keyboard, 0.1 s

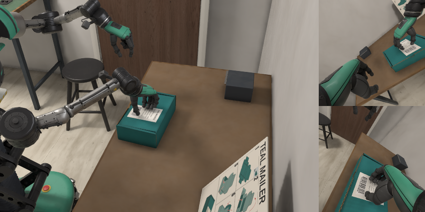R -82 772 946, 0 100 -1, 51 1 86, 34, tips 15 23 124, 21 72 125, 4 72 125, -13 72 121, -27 74 109. L -152 674 1178, 13 99 -4, -96 14 25, 17, tips 15 -25 124, 15 -69 126, 7 -44 74, -10 -40 66, -21 -39 59. Base. Camera 861, -1 63 78, 100 2 0

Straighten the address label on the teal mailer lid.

R> a7 w2
